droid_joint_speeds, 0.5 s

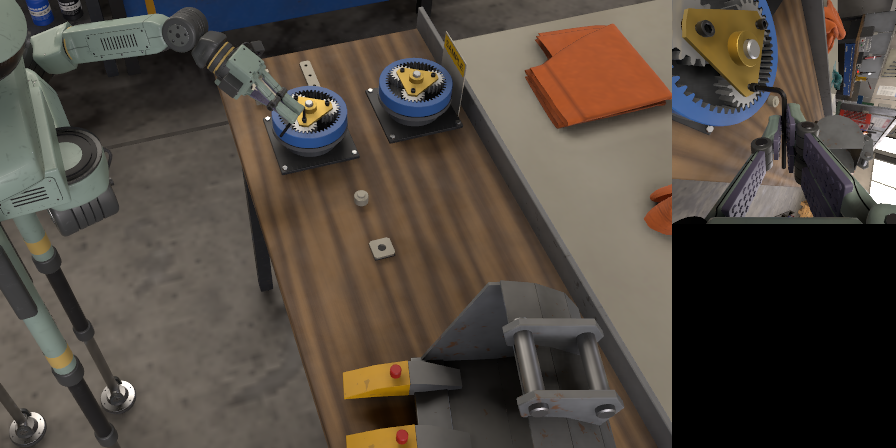R joints -103 92 68 130 54 48 -68, 638 61 136, 59 -63 -50, 34 -36 87, 5. Torso joints 573. Base. Camera 336 -988 1181, 22 58 -79, 94 -35 0

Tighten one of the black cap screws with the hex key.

[0.00, -0.01, 0.02, 0.01, 0.01, -0.01, 0.01, 1.00, 0.000, 0.000, 0.000, 0.000]
